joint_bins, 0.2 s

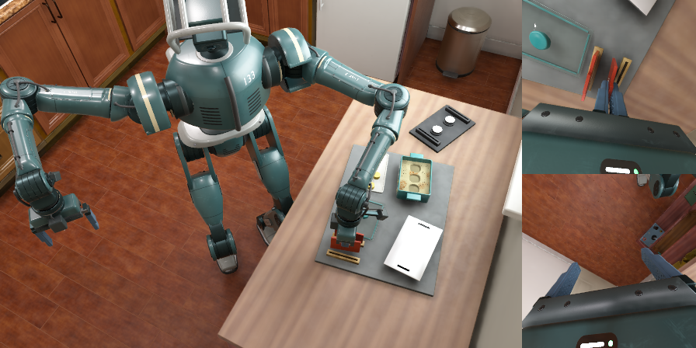R joints 44 115 -43 113 108 -86 5, 278 -509 229, 0 0 -100, 0 100 0, 110. L joints 86 35 -98 87 87 -79 -73, 513 169 70, 1 0 -100, 82 -58 1, 5. Torso joints 331. Base. Camera 1040 -200 1221, -59 17 -79, 37 93 -8

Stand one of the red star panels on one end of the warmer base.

128 128 128 128 128 128 128 255 142 132 130 133 140 118 137 0 128 128 128 128
